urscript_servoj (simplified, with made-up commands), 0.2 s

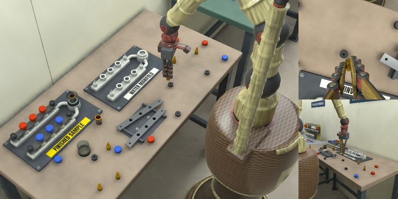R joints -3 4 32 113 -1 31 -21, 459 24 978, -1 -1 -100, -42 91 0, 10. Torso joints 282. Base. Camera -358 1042 2297, 44 -48 -76, -74 -67 0
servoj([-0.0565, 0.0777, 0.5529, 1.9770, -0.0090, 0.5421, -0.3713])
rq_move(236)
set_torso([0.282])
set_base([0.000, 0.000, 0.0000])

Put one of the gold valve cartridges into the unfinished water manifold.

servoj([-0.1245, 0.1566, 0.5204, 1.8665, -0.0004, 0.5991, -0.3178])
rq_move(255)
set_base([0.000, 0.000, 0.0001])
